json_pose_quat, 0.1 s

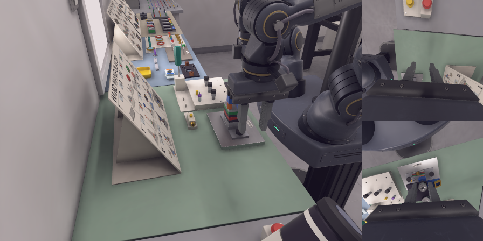R 307 64 965, 1 1 -100, 14 99 1, 29. L 380 306 983, 0 0 -100, 100 0 0, 36. Base. Camera 587 753 1323, -10 -82 -56, -99 14 -4
{"right": {"position": [0.307, 0.064, 0.965], "rotation": [0.003, 0.072, 0.997, 0.005], "gripper": 0.029}, "left": {"position": [0.380, 0.306, 0.983], "rotation": [0.001, 0.705, 0.709, -0.002], "gripper": 0.036}, "base": [0.000, 0.000, 0.000]}

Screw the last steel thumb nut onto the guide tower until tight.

{"right": {"rotation": [0.004, -0.163, 0.987, 0.001]}}
